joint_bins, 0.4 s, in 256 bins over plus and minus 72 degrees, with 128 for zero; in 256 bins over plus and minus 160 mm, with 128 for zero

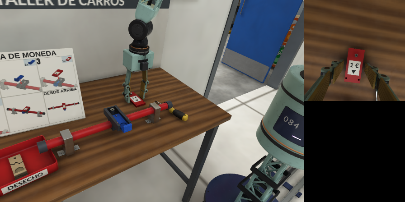R joints 54 57 107 -1 16 -143, 463 -601 848, 0 0 -100, -100 1 0, 75. Torso joints 286. Base. Camera 980 128 1420, -55 -63 -55, -80 59 12

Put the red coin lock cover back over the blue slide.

128 128 128 128 128 128 51 128 128 128 128
